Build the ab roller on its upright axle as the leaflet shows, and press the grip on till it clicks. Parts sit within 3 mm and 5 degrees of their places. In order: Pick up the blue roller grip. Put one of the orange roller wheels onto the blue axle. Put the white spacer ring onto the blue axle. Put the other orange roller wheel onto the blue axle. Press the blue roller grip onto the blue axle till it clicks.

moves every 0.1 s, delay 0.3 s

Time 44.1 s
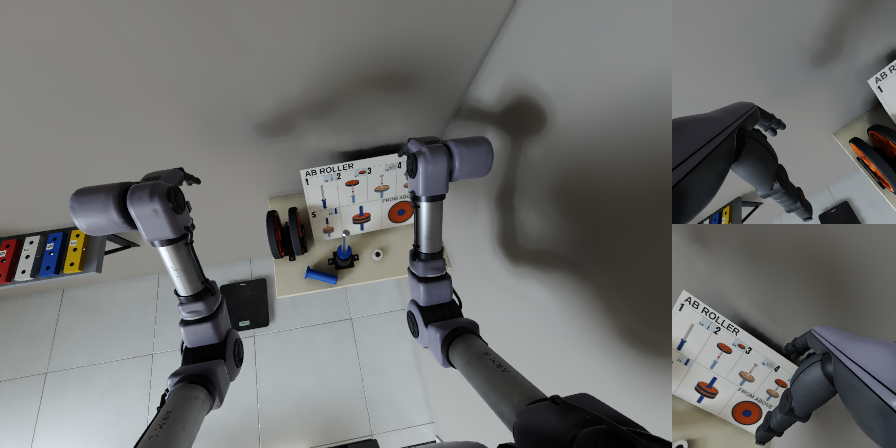C567 R547644346500600500483500599096t515488623i526605624m505606625r484606622l460602603e549641256 L416636319500600500517500401096t515512623i526395624m505394625r484394622l460398603e441640239

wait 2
Lr501511501l501502501
Lr504542494l505524507
Lr505563467l511553495
Lr503550447l512560467
Lr501521458l507537454
Lr500503480l501510466
Lr500501493l499498485
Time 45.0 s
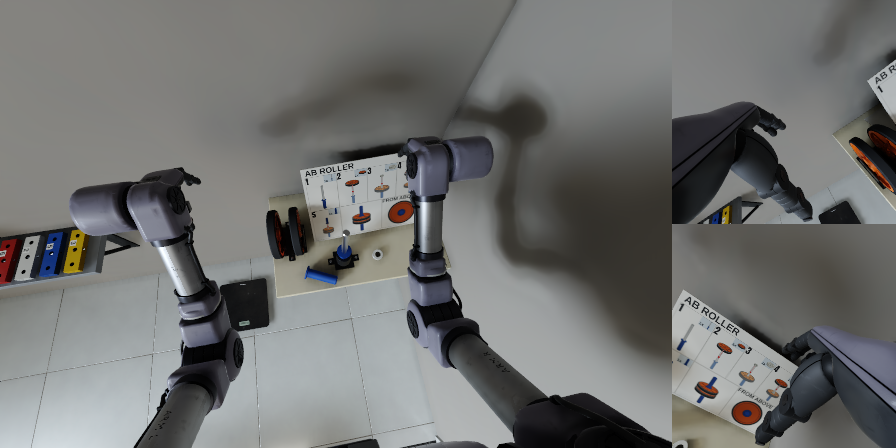C567 R547644346500600500483500599096t515488623i526605624m505606625r484606622l460602603e549641256 L416636319500600500517500401096t515512623i526395624m505394625r488439613l466426609e441640239

Lr500500495l500499494
R499503497499500500500 L499503498500499500500t500497501i500503501m500504500
R499507491498499501500 L497508494501497501500t500493501i499507501m500507500
R497514481495498502500 L494517488501493503500t500490501i499510501m500510500
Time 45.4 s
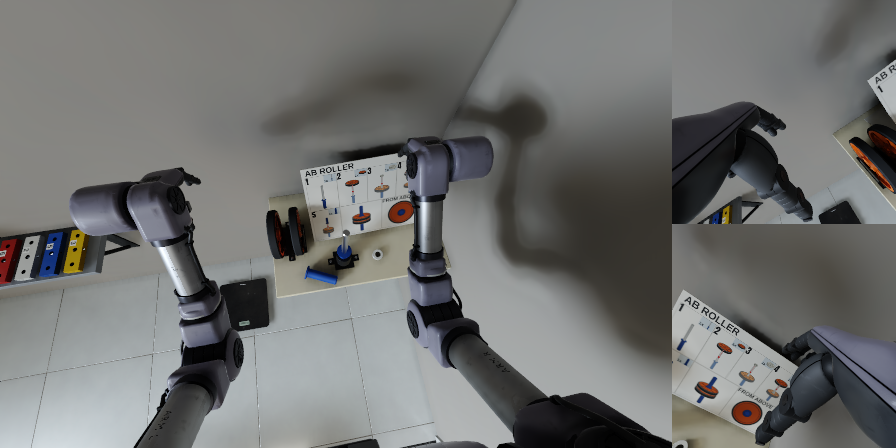C567 R547644346500600500483500599096t515488623i526605624m505606625r484606622l460602603e549641256 L416636319500600500517500401096t515512623i526395624m505394625r489461570l473462563e441640239

R496521471492497503500 L492525481502489504500t500489500i499510500m500511500
R495526464490496503500 L489531475503487505500t500490500i499510500m500511500
R494529459489495504500 L486534470504486506500t500490500i499510500m500511500
R494531458489495504500 L487535468505485507500t500489500i499510500m500511500
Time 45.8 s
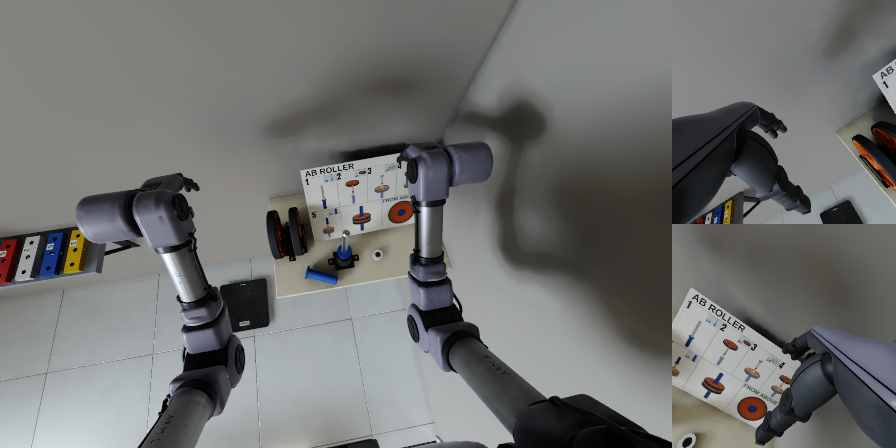C567 R546647341499600496482503598096t515488623i526605624m505606625r484606622l460602603e550642253 L414640316498600501522501402089t515505624i525402626m505401625r489460566l473462560e442643235

R494531459488495504500 L489535467505485507500t500494500i499510500m500510500
R494530460488495504500 L491535466505485506500t500488500i500503500m500505500r500500499l500500499
R494530459488495504500 L492535466504485505500t500499500m500501500
R494531458489496504500 L495534467503485505500t500498500i500502500m500501500
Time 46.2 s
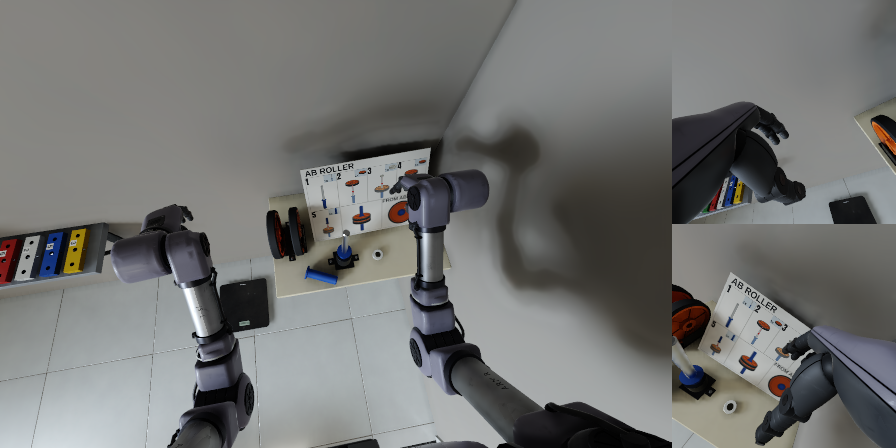C567 R543659324494598481475517595096t515488623i526605624m505606625r484606622l460602603e551647241 L408654305489599505541509409062t515492624i524415626m505415625r489460566l473462560e448649216

R494530459489496504500 L498531470503486505500t500494499i500506499m500505499
R494530460489495504500 L499525476502490504500t501480497i499512499m500511498r500500498l500500498
R493531459489495504500 L500518483501493502500t500498500i500501500m500501500r500500501l500500501
R493530459489496504500 L499509492501496501500t500506501i500496500m500496501r500500501l500500501
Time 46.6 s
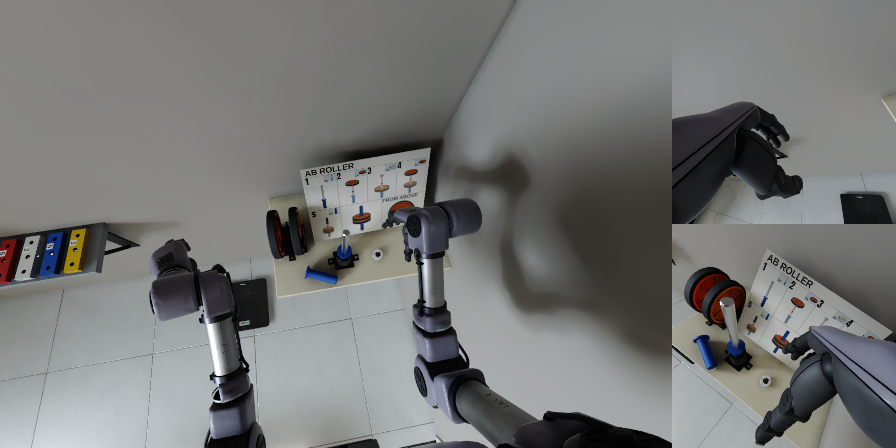C567 R541672306491593464467531589096t515488623i526605624m505606625r484606622l460602603e553650228 L405668290480598508559518422052t515486624i524419626m505420625r489460566l473462559e455651195

R493530459488496504500 L500503498
R494530461489495504500 L500501499
R494528463490495504500
R495523469492497503500 Lt500501500
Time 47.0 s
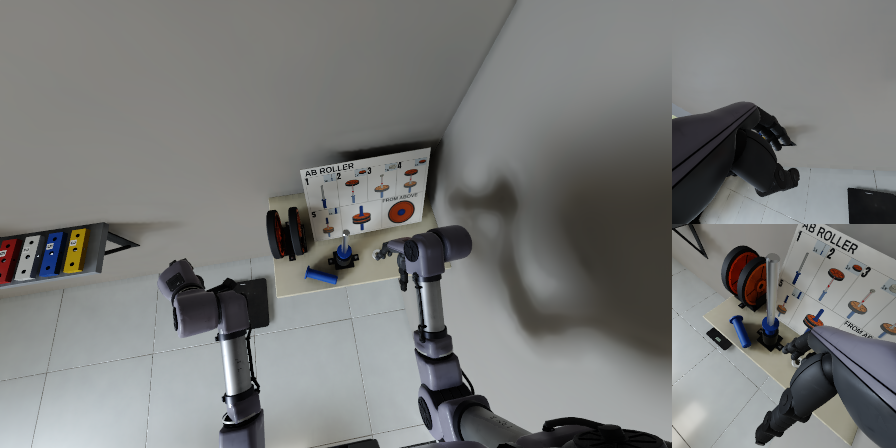C567 R538684288489585449459543581096t515488623i526605624m505606625r484606622l460602603e554651215 L405676283476597508567522429040t515479624i523424625m505424625r489460566l473462559e459650186

R497516478494498502500
R499508488
R500503495
R499500499499500500500
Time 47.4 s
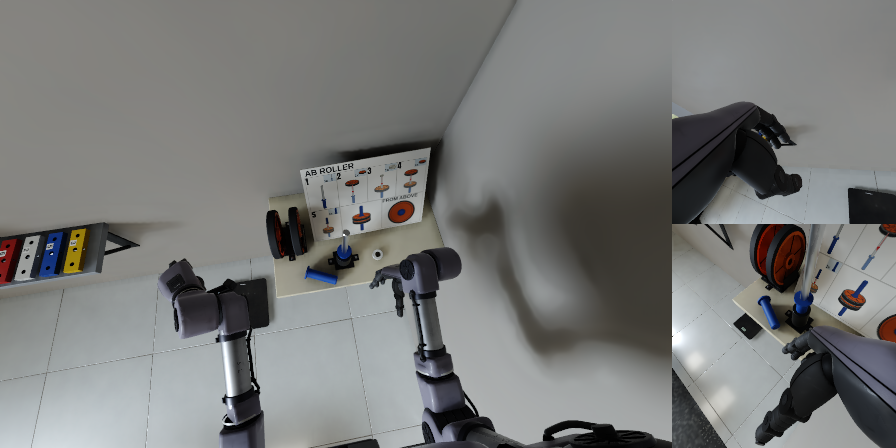C567 R536696272488576436452551571096t515488623i526605624m505606625r484606622l460602603e554650206 L405676282476597508567522429048t515484624i523422625m505422625r489460566l473462559e459650186

R499500501
R500500501500500500500
hold
B498500497
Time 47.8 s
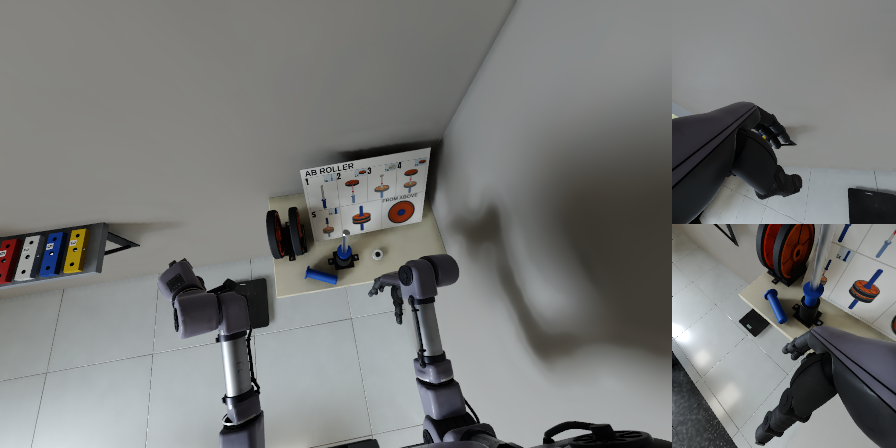C567 R535698268488574434451553569096t515488623i526605624m505606625r484606622l460602603e554650204 L405676282476597508567522429048t515484624i523422625m505422625r489460566l473462559e459650186

B495500489
B489500477
B483500465
B478499454
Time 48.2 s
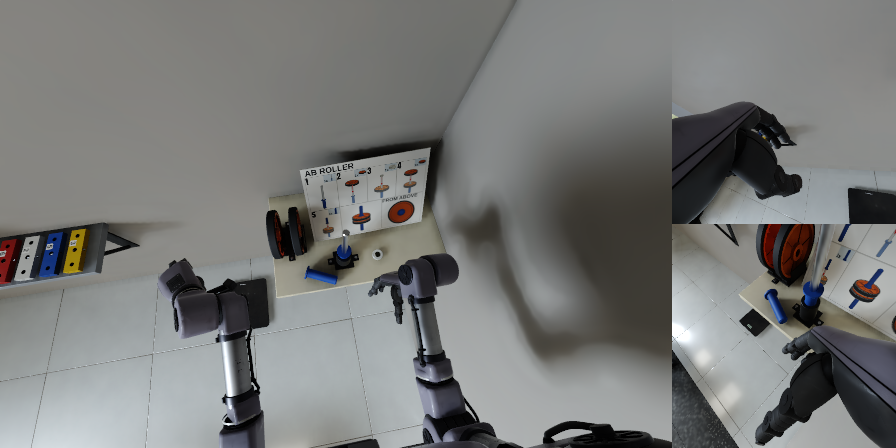C567 R535698268488574434451553569096t515488623i526605624m505606625r484606622l460602603e554650204 L405676283476597508567522429048t515484624i523422625m505422625r489460566l473462559e459650186

B474499444
B470499436
B466499430
B464499426
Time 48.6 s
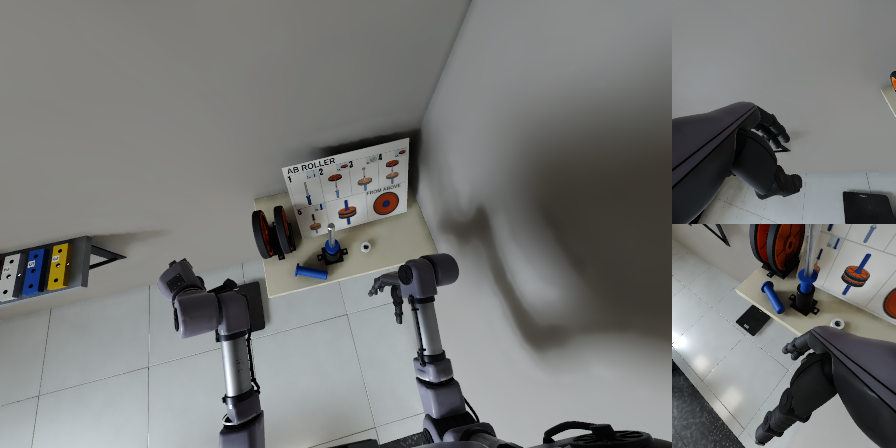C569 R539700264486574434453553570096t515488623i526605624m505606625r484606622l460602603e556653199 L409679282476597508565522427048t515484624i523422625m505422625r489460566l473462559e461652184

L500500500500500500500 B463499422
L500500500 B463499421
B463499421
B463499424
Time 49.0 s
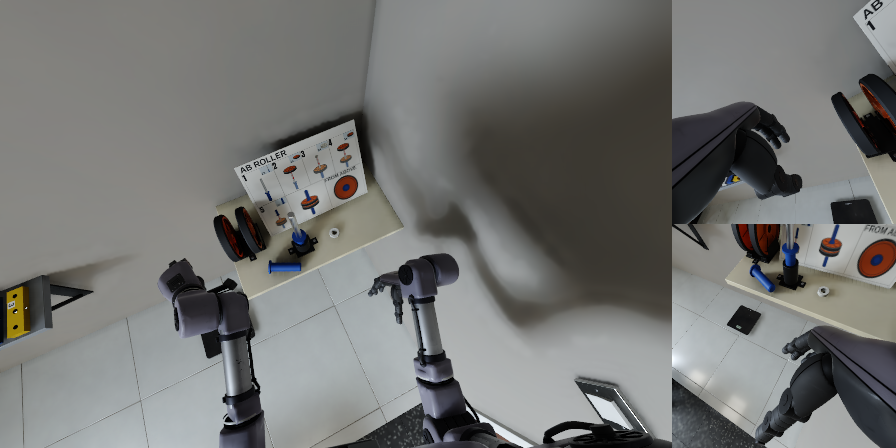C569 R538701262485574435453553571096t515488623i526605624m505606625r484606622l460602603e555653197 L408680282476597508565522427048t515484624i523422625m505422625r489460566l473462559e459653184

B465499427
B469499434
B472499440
B476499450
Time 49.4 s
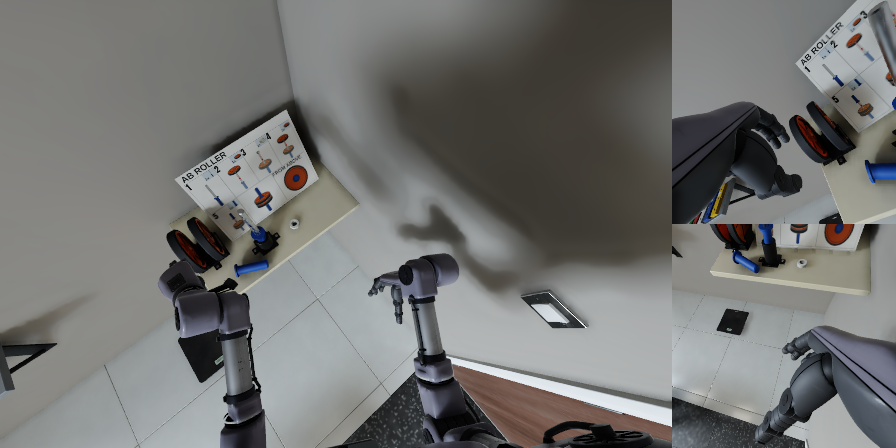C569 R542701261486574434453553570096t515488623i526605624m505606625r484606622l460602603e559653196 L412679280475597508565522427048t515484624i523422625m505422625r489460566l473462559e463653182

B480499458
B486499469
B491499481
hold
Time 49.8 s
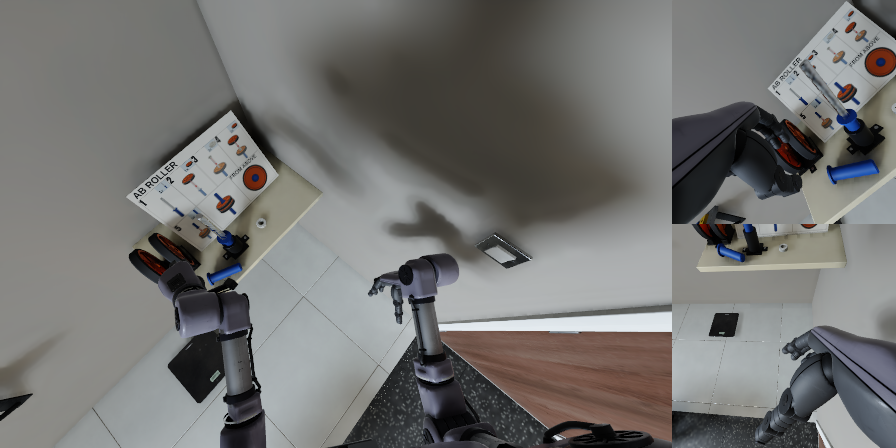C568 R539701260486574434453553570096t515488623i526605624m505606625r484606622l460602603e556653195 L409680278475597508565522428048t515484624i523422625m505422625r489460566l473462559e461653181

hold
hold
hold
hold
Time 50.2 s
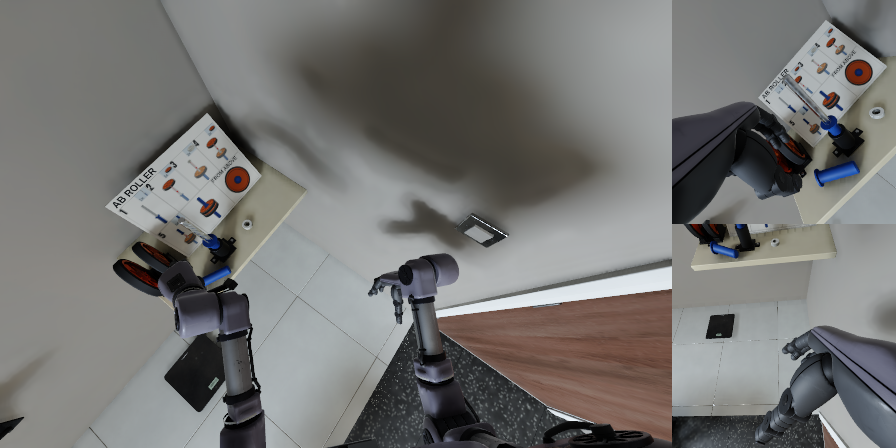C568 R540695266488574434451553569096t515488623i526605624m505606625r484606622l460602603e559647201 L410674280475597507567522429048t515484624i523422625m505422625r489460566l473462559e464647184

R500501500 L500501500
R500505500e500505500 L500505500e500505500
R500513500e500513500 L500513500e500513500
R500521500e500520500 L500521500e500520500
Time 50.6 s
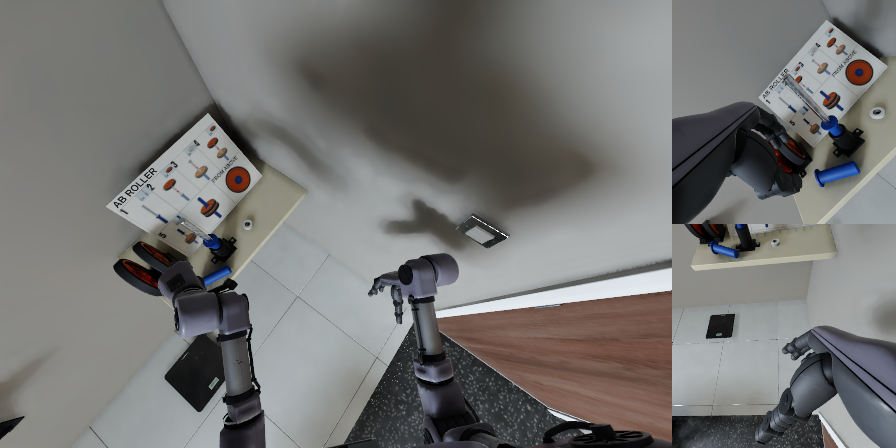C568 R540695266488574434451553569096t515488623i526605624m505606625r484606622l460602603e559647201 L410674280475597507567522429048t515484624i523422625m505422625r489460566l473462559e464647184

R500525500e501522500 L500525500e500521499
R500526500e501522500 L500526500e500522499
R500523500e500521500 L500523500e500521499
R500521500e500521500 L500521500e500521500
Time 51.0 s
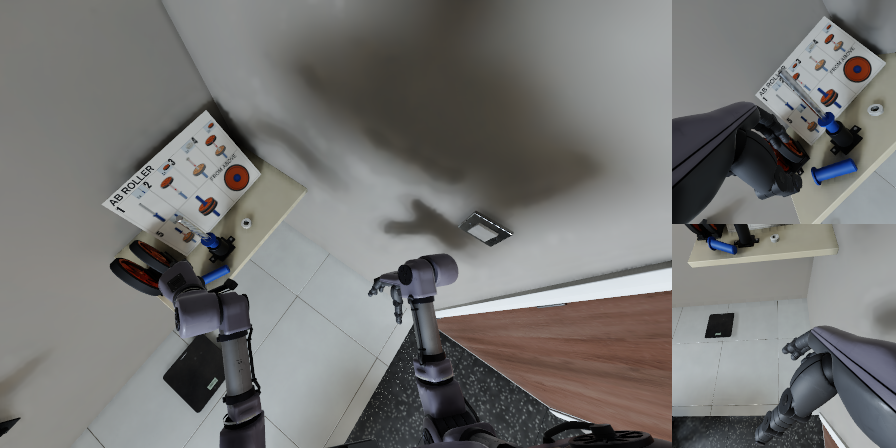C568 R538702266488574434451553569096t515488623i526605624m505606625r484606622l460602603e557654202 L408681281476597507567522429048t515484624i523422625m505422625r489460566l473462559e462654184

R500519500e500520500 L500519500e500521500
R500517500e500521500 L500517500e500521501
R500509500e499516500 L500509500e501516502
R500502500
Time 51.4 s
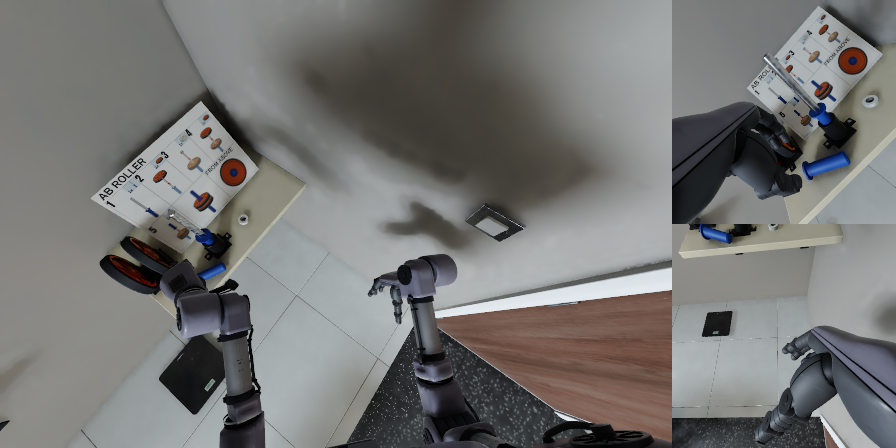C569 R536704268488574434451553569096t515488623i526605624m505606625r484606622l460602603e554654204 L405682283475597508567522429048t515484624i523422625m505422625r489460566l473462559e459654186

hold
hold
hold
L498506502499501501500
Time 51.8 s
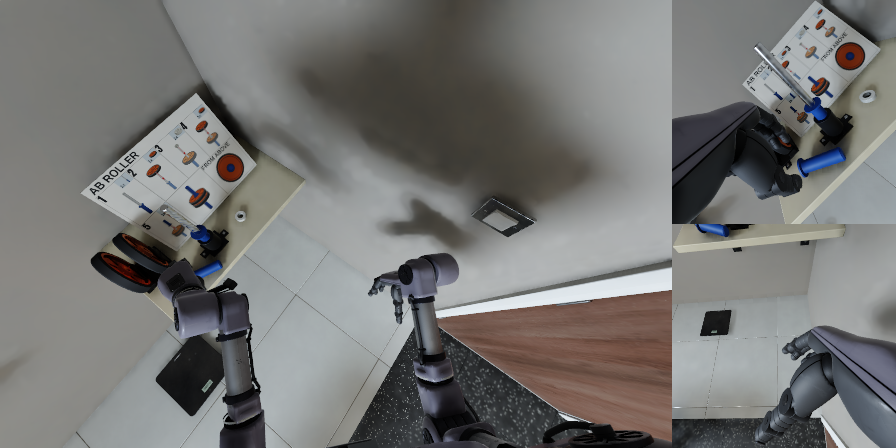C569 R539701269488574434451553569096t515488623i526605624m505606625r484606622l460602603e557654204 L408680284475597508567523429048t515484624i523422625m505422625r489460566l473462559e462653188

L496512505498502503500
L494520510496504505500
L492527514494505506500
L490533519493506508500
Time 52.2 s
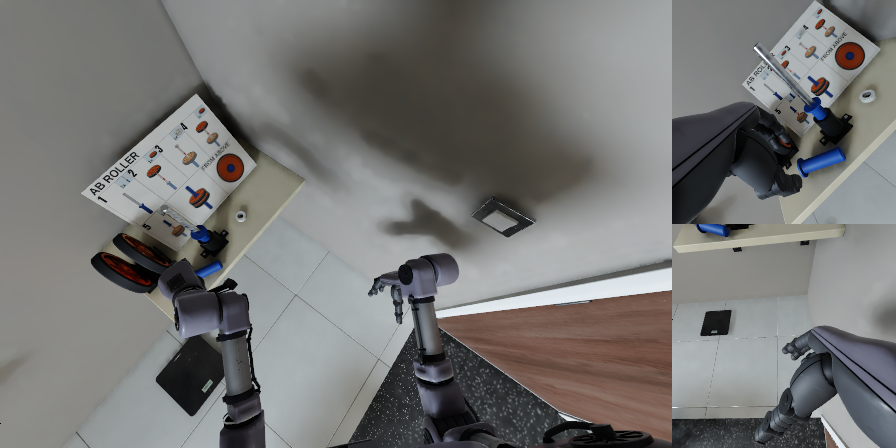C569 R539701269488574434451553569096t515488623i526605624m505606625r484606622l460602603e557654204 L408681284475597507566522429048t515484624i523422625m505422625r489460566l473462559e462653188

L490536521491507508500
L492534520491507507500
L493530518492506507500
L495523513495505505500
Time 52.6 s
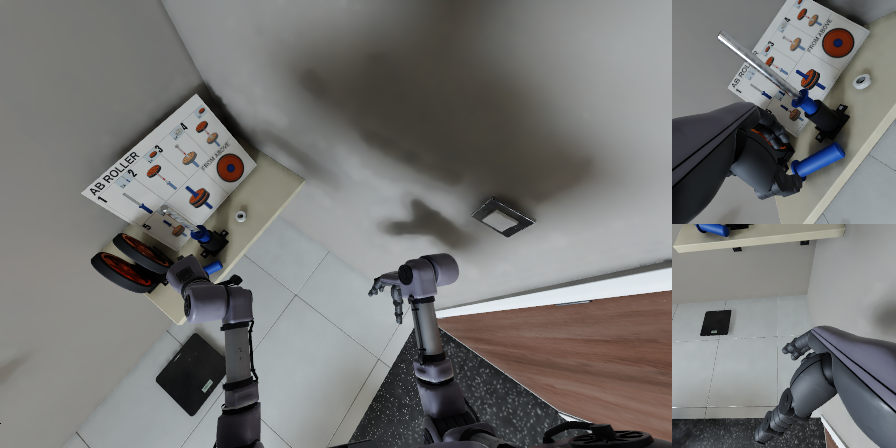C569 R539701269488574434451553569096t515488623i526605624m505606625r484606622l460602603e557654204 L404692290467594501559522422048t515484624i523422625m505422625r489460566l473462559e458654193

L497515509497504503500
L498506504
hold
L500500500
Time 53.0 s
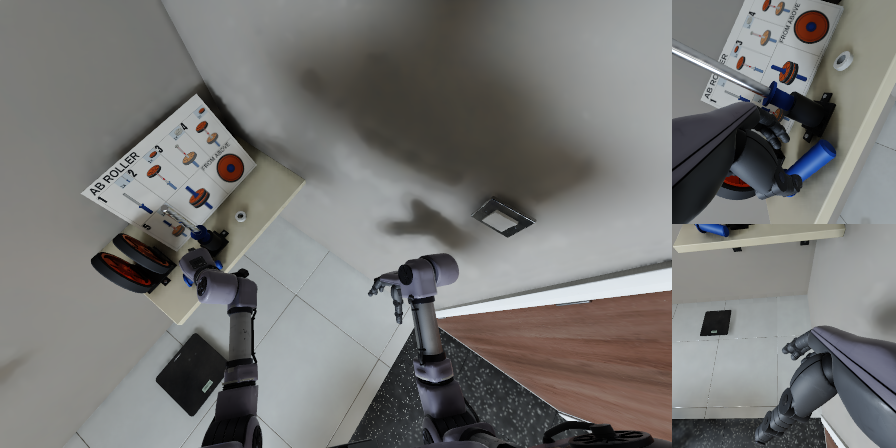C569 R539701269488574434451553569096t515488623i526605624m505606625r484606622l460602603e557654204 L401704297457590493550518415048t515484624i523422625m505422625r489460566l473462559e455655202

hold
L500501500
L500504499
L499509499
L498516499
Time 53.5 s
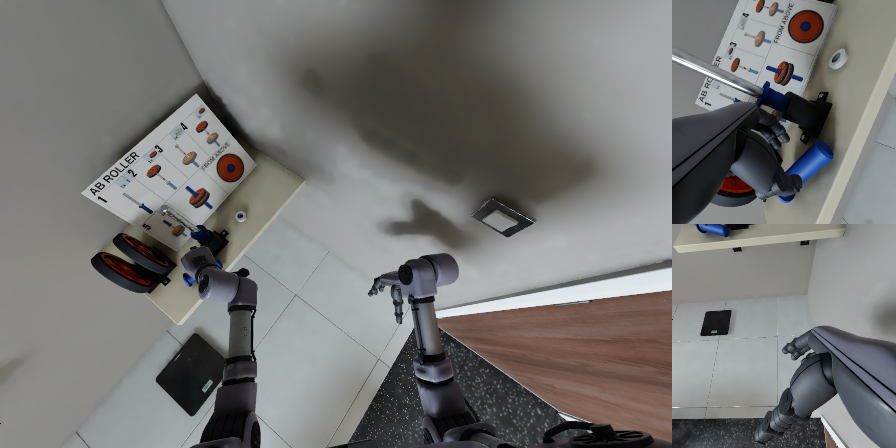C569 R539701269488574434451553569096t515488623i526605624m505606625r484606622l460602603e557654204 L400706298456590493548517414048t515484624i523422625m505422625r489460566l473462559e454655203

L497519500
L497517500
L498512500
L499507499
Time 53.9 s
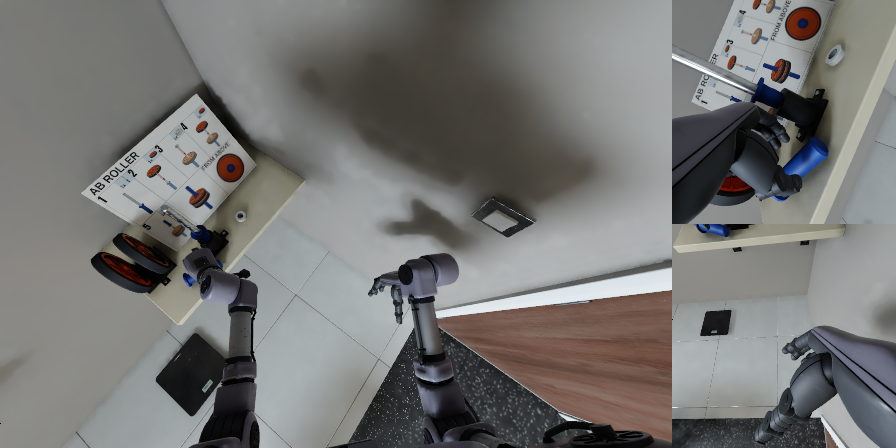C569 R539701269488574434451553569096t515488623i526605624m505606625r484606622l460602603e557654204 L400710298456590493549517414048t515484624i523422625m505422625r489460566l473462559e453655203

hold
hold
hold
Lt500496500i500503500m500504500
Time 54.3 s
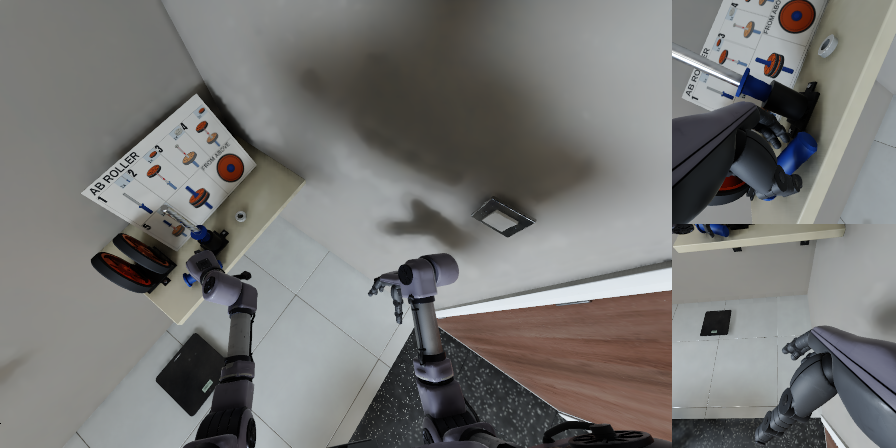C569 R539701269488574434451553569096t515488623i526605624m505606625r484606622l460602603e557654204 L399715298456590493549517414048t515484624i523422625m505422625r489460566l473462559e452655204

Lt500493500i499507500m500507500
Lt500490500i499510500m500510500
Lt500489500i499510500m500510500
Lt500489500i499510500m500511500
Lt500499500i500499500m500501500
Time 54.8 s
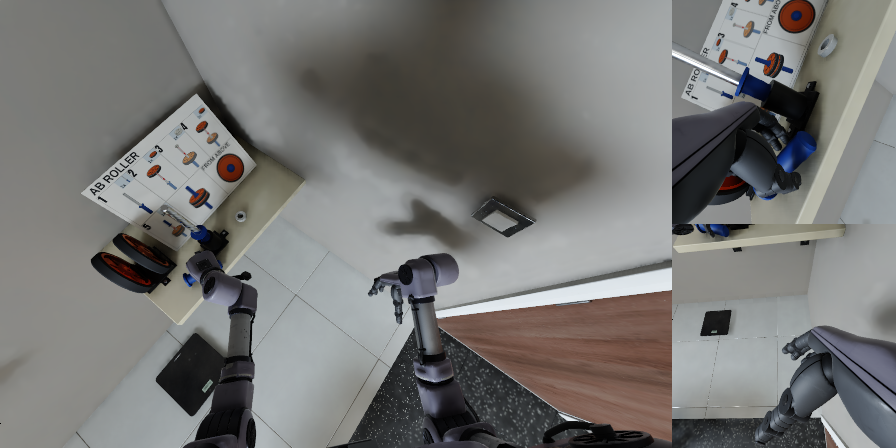C569 R539701269488574434451553569096t515488623i526605624m505606625r484606622l460602603e557654204 L399715297456590493548517414038t515480625i523426625m505427625r489460566l473462559e452655204

Lt501493498i500502499m500503498r500500499l500500499
Lt501484495i500505498m500506496r500500497l500500497
Lt502480494i499509498m500510496
Lr500500497l500500497
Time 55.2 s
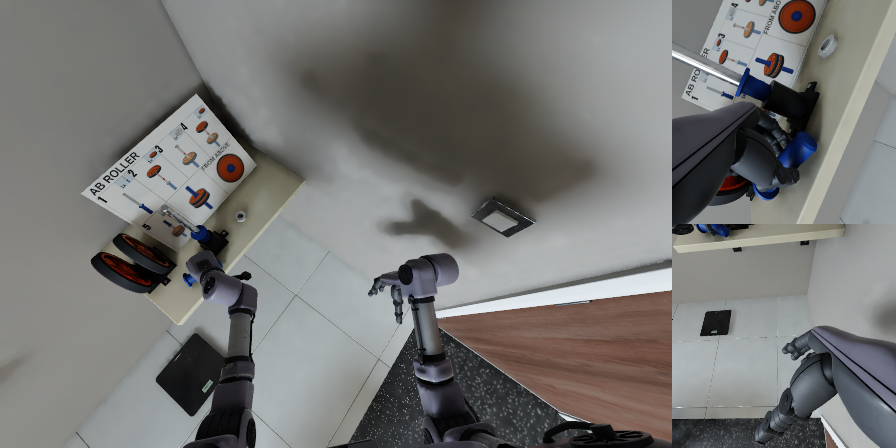C569 R539701269488574434451553569096t515488623i526605624m505606625r484606622l460602603e557654204 L399715298456590493548517414029t515476625i522432626m505432626r489460566l473462559e452655204

L500497501t502481494i499511497m500511496r500500497l500500498
L500493501l500500498
L501485499500500501500r500500497l500500498
L501475496
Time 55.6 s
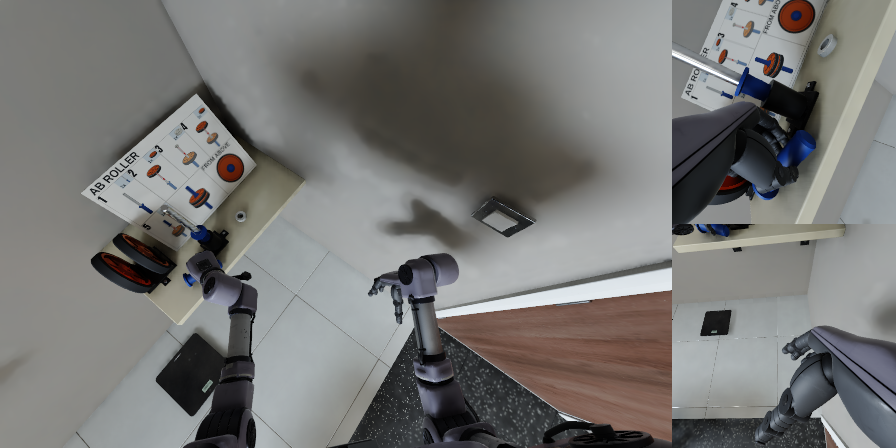C569 R539701269488574434451553569096t515488623i526605624m505606625r484606622l460602603e557654204 L399715297456590493548517414026t515473624i522432625m505432625r489460562l473462556e452655204

L502465494500499501500r500499497l500499498
L503457492
L503452492500499501500
L502450494500499501500r500499498l500499499
